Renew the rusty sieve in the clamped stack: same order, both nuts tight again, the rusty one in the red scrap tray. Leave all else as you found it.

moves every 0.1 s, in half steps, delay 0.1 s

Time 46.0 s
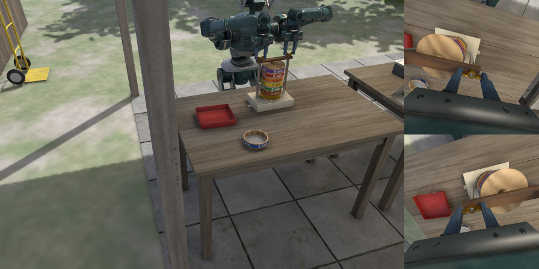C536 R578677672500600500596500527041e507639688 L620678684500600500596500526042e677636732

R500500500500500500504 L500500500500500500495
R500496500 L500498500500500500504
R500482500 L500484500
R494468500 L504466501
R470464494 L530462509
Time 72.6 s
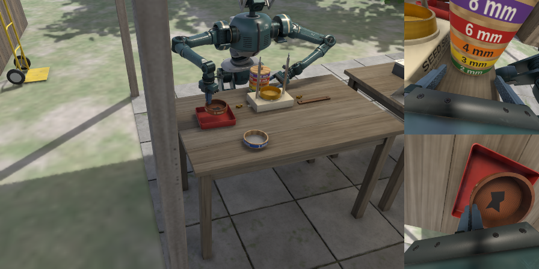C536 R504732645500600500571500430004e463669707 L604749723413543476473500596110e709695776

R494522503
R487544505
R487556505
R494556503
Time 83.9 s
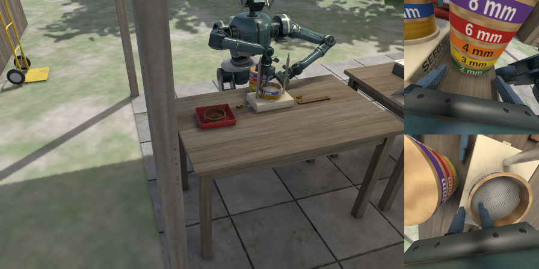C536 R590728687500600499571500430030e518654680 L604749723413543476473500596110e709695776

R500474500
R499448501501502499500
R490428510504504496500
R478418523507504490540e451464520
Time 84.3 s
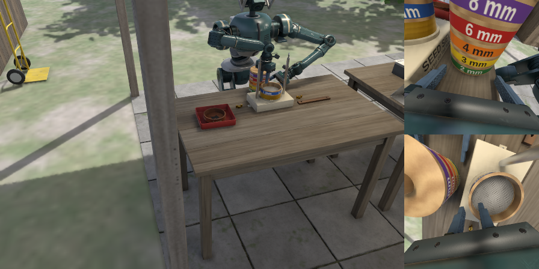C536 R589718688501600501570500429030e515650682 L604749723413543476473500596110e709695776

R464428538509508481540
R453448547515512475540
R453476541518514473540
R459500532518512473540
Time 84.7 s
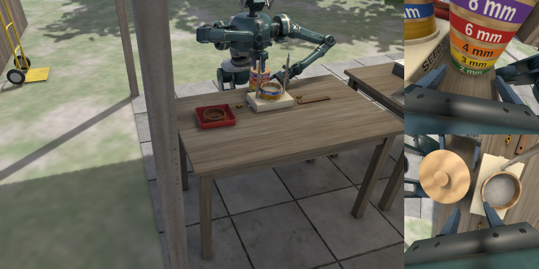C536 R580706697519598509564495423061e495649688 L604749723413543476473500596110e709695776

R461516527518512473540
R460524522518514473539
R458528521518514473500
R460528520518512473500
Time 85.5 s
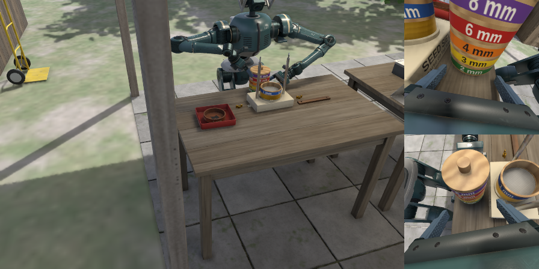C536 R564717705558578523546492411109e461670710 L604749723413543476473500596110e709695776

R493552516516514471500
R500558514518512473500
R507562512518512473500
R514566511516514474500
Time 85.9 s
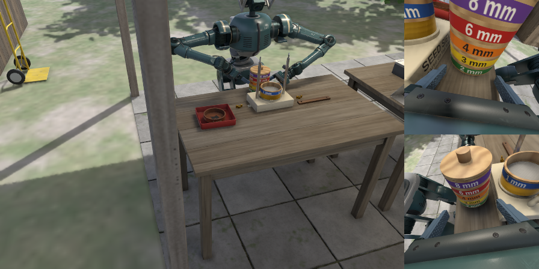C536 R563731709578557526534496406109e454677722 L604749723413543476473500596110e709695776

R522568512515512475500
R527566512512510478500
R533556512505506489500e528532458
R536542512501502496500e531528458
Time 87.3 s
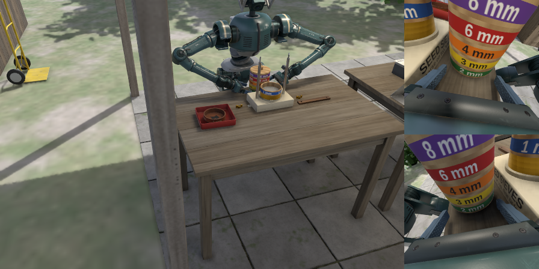C536 R575750714587542524527500404109e463689710 L601749722413542476473500596110e708697772

R517502505 L483502495
R516500504499500501486 L483502495500500500486
R513500504 L487500496
R511500502500500500500 L490500496
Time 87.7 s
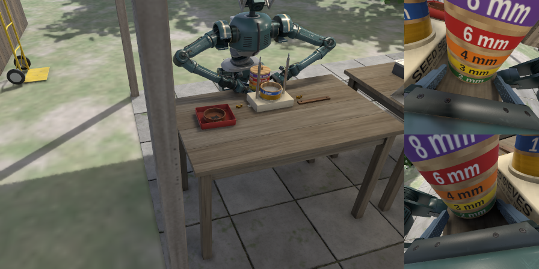C536 R579751714587543524526500404103e466689707 L597750721412542476473500596102e706696766

hold
L493500496500500500500
R509500505501500499493 L493500496500500500494
R509500505501500499504
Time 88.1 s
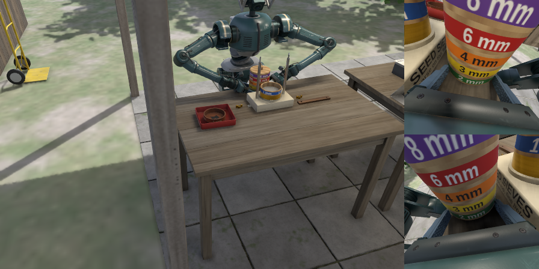C536 R579751714587543523526499403101e466690707 L597750721413543476473500596101e706695766

hold
hold
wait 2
R509488505 L491488497
R509474505 L491474497
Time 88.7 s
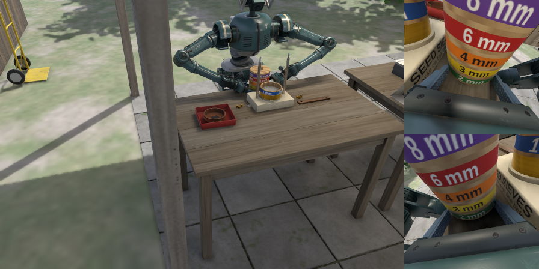C536 R579750714587543523526500403101e466689707 L597749721413543476473500596101e707694765

R509456505 L491456497
R510442504 L491440495
R510422498 L494420489
R514406491 L495404482
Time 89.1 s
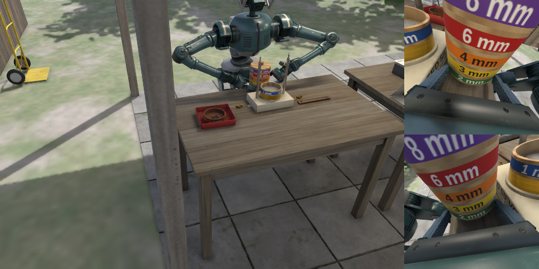C536 R579738713587543523525500403101e464681708 L597737720413543476473500596100e708683762

R516400480e503442491 L498400470
R519402471e505446494 L502400460
R520402467 L501398458
R520400470500496500504 L500396459
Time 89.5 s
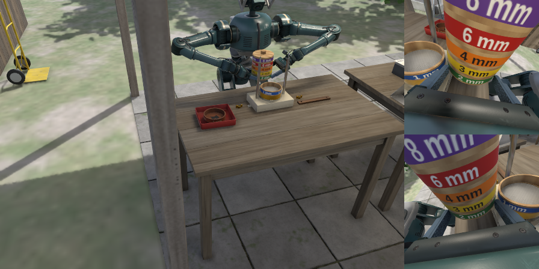C536 R581717706587543523525500403100e463669708 L599716713413544477474500597100e710673764

R518396478 L498394468
R515394490500498497500 L495392479
R514394497 L493392488
R513392498 L491390489e496458496
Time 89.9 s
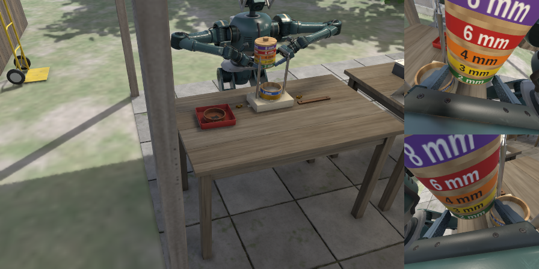C536 R582694702587543523526500403100e462662710 L601693709413544476474500596100e710666766

R513394495e510458498 L494392486499500504500e491458495
R515398487 L495398479
R523422458 L503422450
R532450428 L512450420
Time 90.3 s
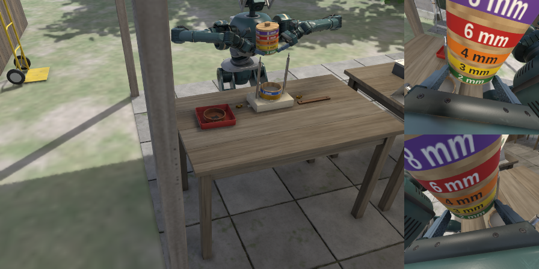C536 R584673697587543524526500404099e465654709 L602672703413543477474500597100e708659764

R537478408 L517478403
R537500408e551488452 L517504403
R530536433 L510544425
R523570458499502499500 L503578450e494530475
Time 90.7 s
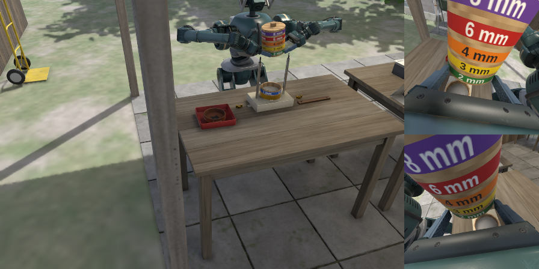C536 R589675678587543525527501404099e474653699 L608674684412543477475500597099e705662753

R516592483 L496598475
R511598500 L490604490
R510600507 L489606498
R510600507e508540486 L490606499
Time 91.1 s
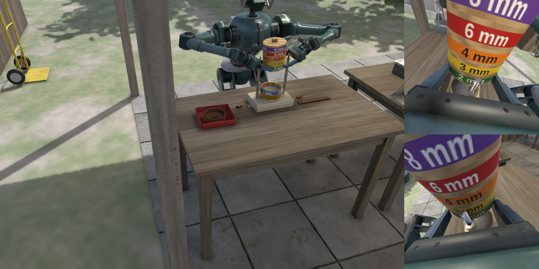C536 R590696674587543524526500404099e476662696 L608696681412542477475500597099e705672752

R510598507e511538486 L490602499
R510590507 L490594499
R509572508 L490574499
R509550508 L489554500
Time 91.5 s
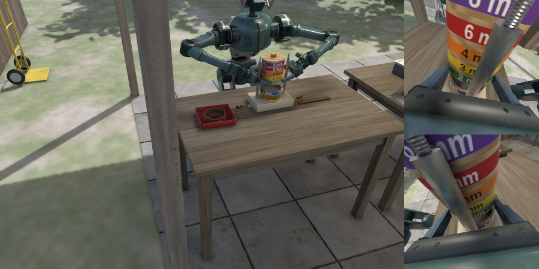C536 R590716674587544524526500403099e477671694 L608716681412542477475500597099e704681752

R510524507 L490528499
hold
hold
hold
R510502507 L489504498
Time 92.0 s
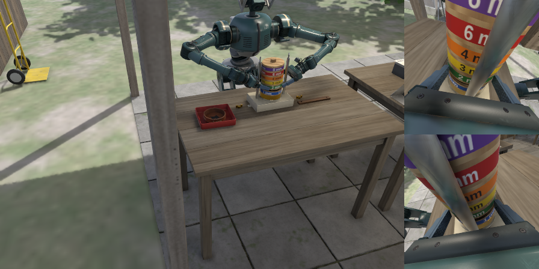C536 R590720674587544524526500404099e478673693 L608720681413543477474500597099e704683751

R510510507 L489510498
R512512508 L490514499
R512512508 L490514499
hold
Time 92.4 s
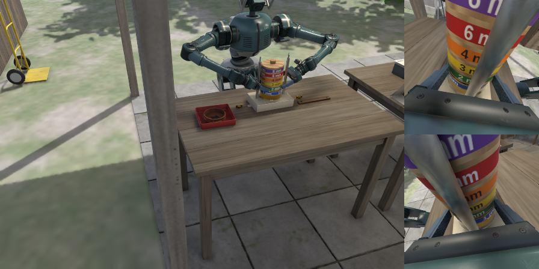C536 R590723674587544523526500403099e478674693 L608722681413543477474500597099e704685751

hold
hold
R504502504501500499511 L493498499499498501511
R500500503 L497498500
R499500501 L499500501
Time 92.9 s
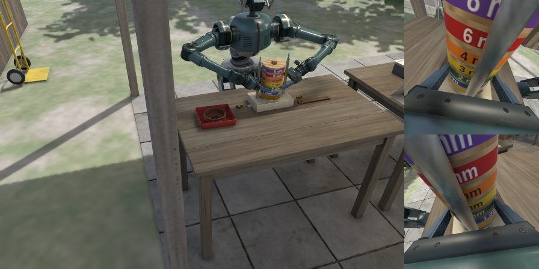C536 R590723675587543524526500403106e478675693 L608723681413542476474500597105e704685752

R494500497 L506500503
R481498494 L529498508e511494521
R466498490 L554496515500500500460e518492539
R459496489 L577496523500500500460e523494557
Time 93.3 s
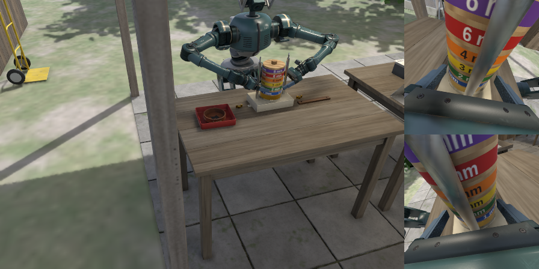C536 R588723674587542524526500403110e477675694 L611723682413542476473500596110e705685754

R460498490 L587498524501500499460
R476498494 L573502519505500486460
R491500497 L549506513508502471460
L538510509510502466500
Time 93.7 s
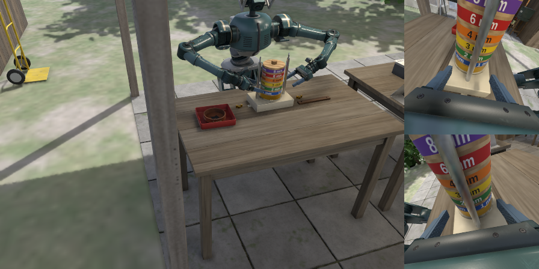C536 R580722672587542524526500403110e472675698 L629723687416549477473500596077e709680765

L538512509510500466500
L538512509510500466500
L540512507509500464500
L538512503509500464500
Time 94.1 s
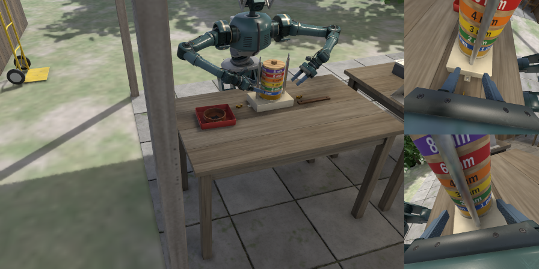C536 R580723672587543524526500403110e472675698 L637725689432571481474500597051e710674765

L538514503510500466500
L542518501510500466500e492474479
L547522497510500466500e491476475
L551526490509500464500e488480469
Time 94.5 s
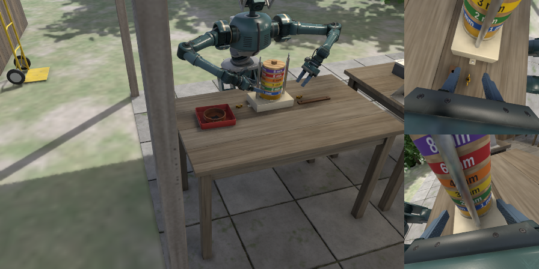C536 R580723672587543524526500403110e472675698 L645728689450586486474500596051e709670762

L553532484509500464500
L555536480510500466500
L554538477510500466500
L553540479509500464500
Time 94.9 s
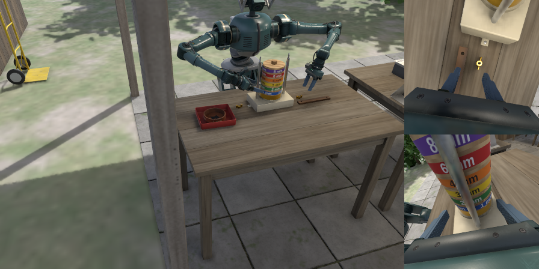C536 R580722672587543524526500403110e472675698 L657735686475596493474500597051e706667755

L548540482509500467500
L535542486506500476500
L522542491504500487500
L510526495
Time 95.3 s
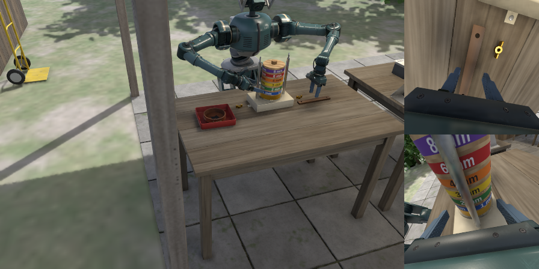C536 R580723672587543524526500403110e472675698 L668746682499600500474500597051e701668745

L501508499
L499500501499500499500
hold
L500500500
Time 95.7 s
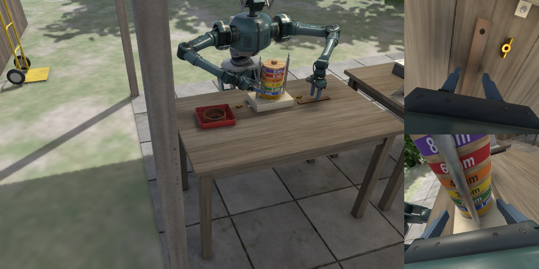C536 R580723672587543524526500403110e472675698 L668748681500600500474500597051e701669745

hold
hold
L500510500
L500520500
L501526499
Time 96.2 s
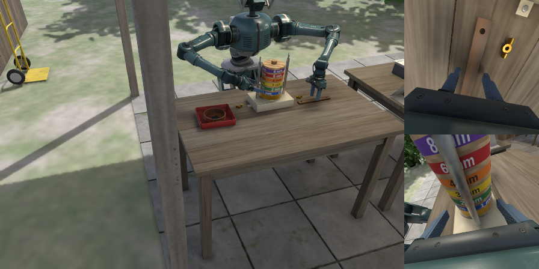C536 R580723672587543524526500403110e472675698 L668750681500600500474500597051e701670745

L501524499
hold
L500504500
hold
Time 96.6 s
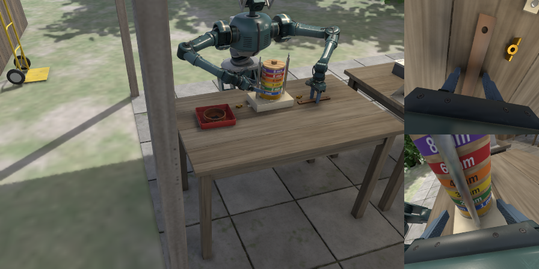C536 R580723672587543524526500403110e472675698 L669753681500600500474500597051e700671744

hold
L500500500500500500460
L500500500500500500460
L500500500500500500460
L499500501500500500460
L499500501500500500467
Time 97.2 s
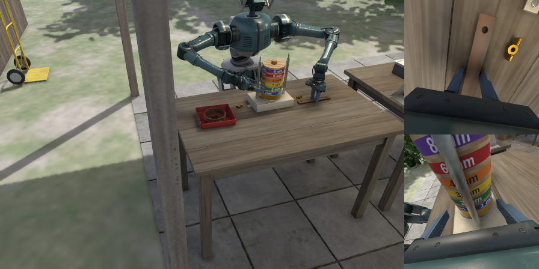C536 R580723672587543524526500403110e472675698 L668753681500600500474500597029e700671744

hold
L501496499
L501480499
L500458500
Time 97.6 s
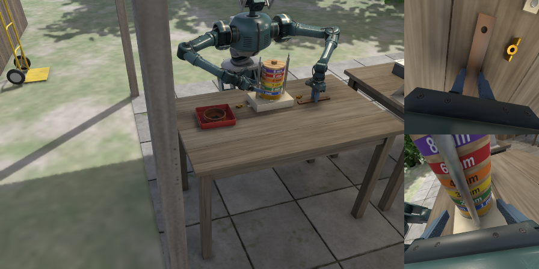C536 R580723672587543524526500403110e472675698 L668753681500600500474500597027e700671744

L500430500e503468508
L499410499e502456510
L497398500
L497396500
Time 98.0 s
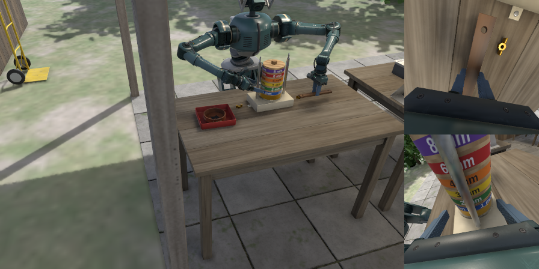C536 R580722672587542524526500403110e472675698 L668736681500600499474501596027e702662747

L496396499
L491394497501500501500
L491394497
L491396497e486454500
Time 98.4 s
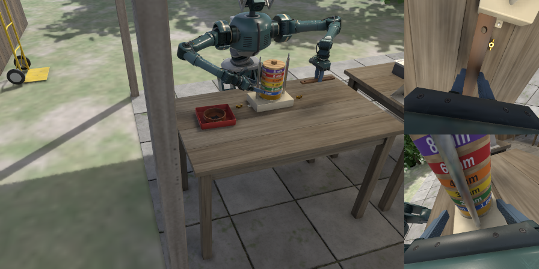C536 R580723672587542524526500403110e472675698 L667715681500600500474500596027e701656749

L491396497
L489396498
L479400496
L467404494
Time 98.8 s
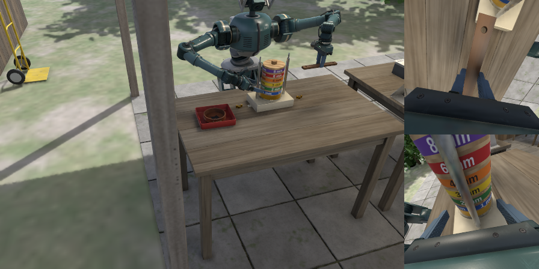C536 R580723672587543524526500403110e472675698 L665689680500600500474500596027e696645747

L446416490
L426434488e452456469
L410456487500502500500e448462465
L402474488e445472462
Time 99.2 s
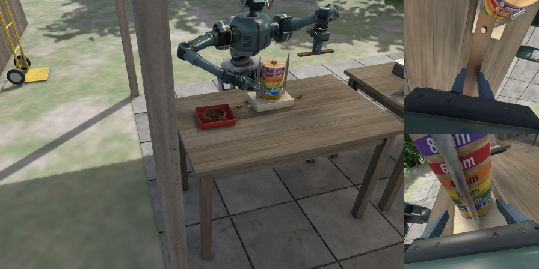C536 R580722672587543524526500403110e472675698 L651672678500600500474500596027e686636741

L398490486
L395496486
L395500486
L395500486
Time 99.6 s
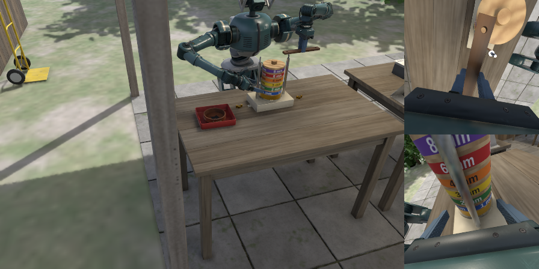C536 R580723672587543524526500403110e472675698 L631670676500600500474500597027e676633734

L396500488
L401500489
L419510490e440494476
L443520490
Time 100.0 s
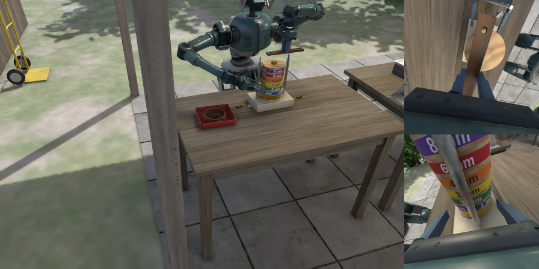C536 R580722672587543524526500403110e472675698 L606671673500600500474500597027e657631724

L472514495
L493506499
hold
hold
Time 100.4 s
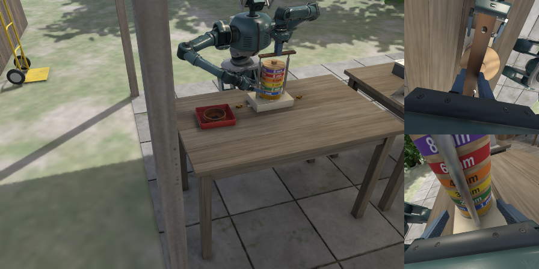C536 R580723672587543524526500403110e472675698 L601673672500600500474500597027e655631723

L496500519
L491500536500498500500
L493504534
L495508523
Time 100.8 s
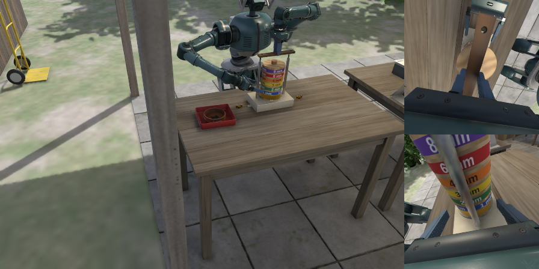C536 R580722672587542524526500403110e472675698 L600673677500600500474500596027e657630725

L496514510
L499518501
L501526499
L501532499
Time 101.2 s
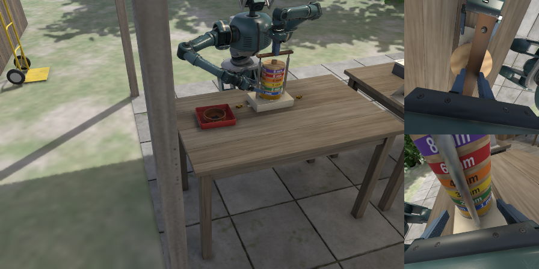C536 R580723672587542524526500403110e472675698 L599677679500600500473500596027e659631724

L500532500
L500526500
L500514500
hold
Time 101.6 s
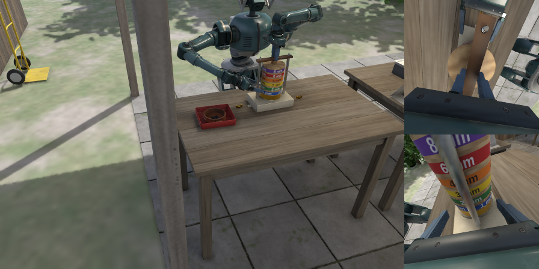C536 R580723672587543524526500403110e472675698 L599683679500600500474500596027e660634724

hold
R473500494494492503500 L500502500500500500523
R449500487486484506460 L501496501
R442500486480478509460 L501472501
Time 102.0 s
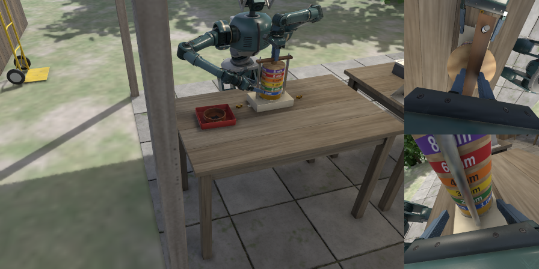C536 R576722671586545526530498405110e470674699 L599683679500600500473500596037e660633724

R444504489481474512460e497482503 L509444503500502500515e496490504
R456504491479472513460 L533440509500512500500e515478522
R469504495478470512467 L564452516500522500500e542480534
R476504497478472512500 L588472523500530500500e566498538
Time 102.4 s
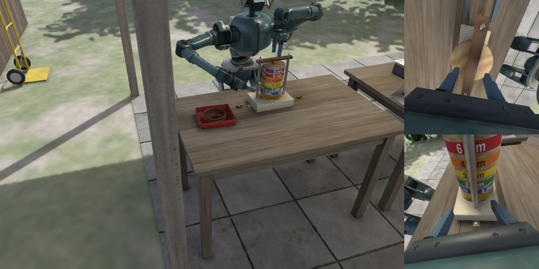C536 R565723669575557534549487414076e471671699 L604673680500600500479500598056e664630728

R476506497479472513500 L601490524500534500500e579514539
R474506495479472513500 L604498526500536500500e581520543
R474506495478472512500 L601504527501536499500e575524543
R476508497478472512500 L593520524501536499500e566530540
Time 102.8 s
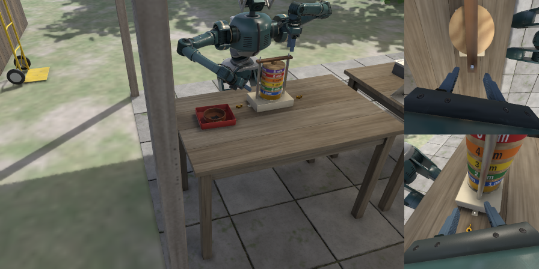C536 R560724668561569538568479429056e473668697 L626670686500600499506501600056e682634738

R477510495478472512500 L580536520500538500500
R480510495478472512500 L564554516500538500500
R481508496479472513500 L549570513501538499500
R484510496479472513500 L536586509501536499500
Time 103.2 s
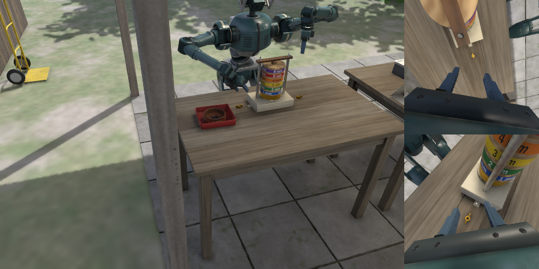C536 R555726667546581537583476449056e475666696 L643680690500600500534500594056e694643744

R486512495478472512500 L529594508500536500500
R486516495478472512500 L520592505500538500500e524542512
R487518496478472512500 L513588504500538500500e516536507
R490520496479472511500 L504584501500536500500
